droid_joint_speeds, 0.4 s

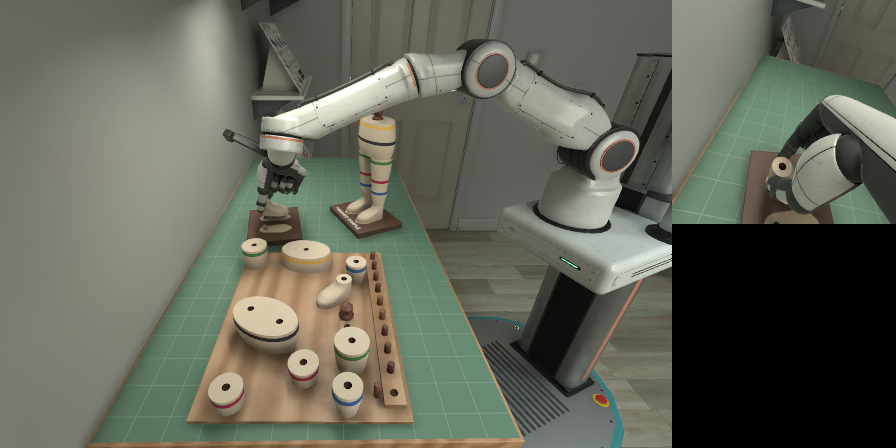R joints 18 56 57 -70 79 108, 755 -395 71, 29 -22 -93, -54 -84 3, 12, tips 21 43 176, 22 90 178, 9 64 89, -15 61 79, -31 60 72. Torso joints 531. Base. Camera 910 464 492, -34 -79 -50, -92 39 1

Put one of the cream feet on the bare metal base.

[0.00, 0.01, 0.00, 0.00, -0.01, 0.01, 1.00, 0.000, 0.000, 0.000, 0.000, 0.000, 0.000, 0.000, 0.000, 0.000, 0.000, 0.000, 0.000, 0.000, 0.000, 0.000, 0.000, 0.000, 0.000, 0.000]
